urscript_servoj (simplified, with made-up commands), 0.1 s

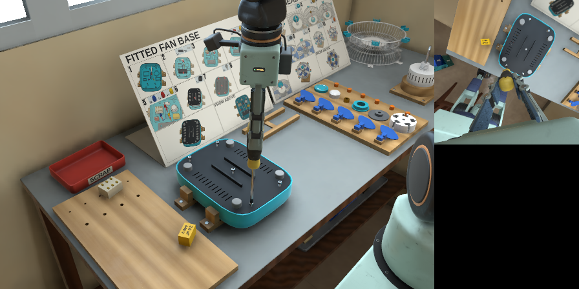R joints 54 5 49 126 -5 51 -39, 375 -38 1027, 0 -1 -100, 62 -78 1, 31. Torso joints 372. Base. Camera -25 461 1469, 57 -57 -59, -71 -70 -1
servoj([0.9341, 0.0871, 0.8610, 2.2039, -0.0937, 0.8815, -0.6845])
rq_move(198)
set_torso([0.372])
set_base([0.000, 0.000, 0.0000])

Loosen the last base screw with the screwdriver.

servoj([0.9655, 0.0992, 0.8944, 2.2033, -0.1061, 0.8755, -1.1901])
rq_move(215)
